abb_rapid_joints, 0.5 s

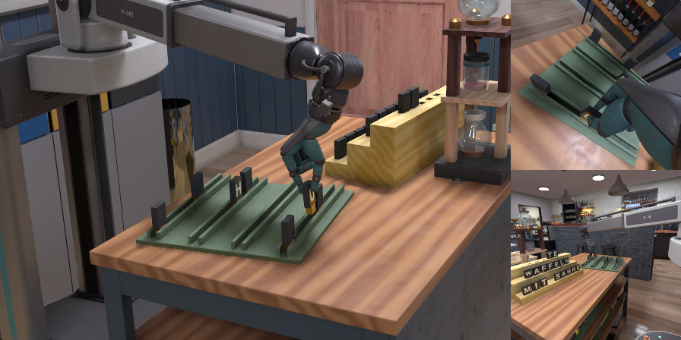R joints 21 84 317 -13 -102 156, 738 -319 90, 27 -7 -96, -96 -8 -26, 0, tips 15 40 122, 16 63 122, 6 34 79, -8 29 69, -16 31 59. Torso joints 700. Camera 1322 -1745 664, -42 85 -33, 90 42 -5
MoveAbsJ [20.9,83.6,317.3,-13.1,-101.6,156.2], vmax, fine, tool0;
g_MoveTo 0.0;
Set_thumb [15.3,39.8,121.7];
Set_index [15.7,62.7,122.3];
Set_middle [6.3,33.9,79.2];
Set_ring [-8.2,28.6,68.9];
Set_little [-16.4,30.7,59.3];
Set_torso [699.5];

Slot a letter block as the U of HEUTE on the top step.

MoveAbsJ [14.5,92.7,283.3,-19.7,-106.2,135.6], vmax, fine, tool0;
Set_thumb [17.5,55.7,114.7];
Set_index [17.5,49.8,119.4];
Set_middle [6.5,32.2,71.9];
Set_ring [-8.1,28.4,62.9];
Set_little [-16.5,30.8,57.5];
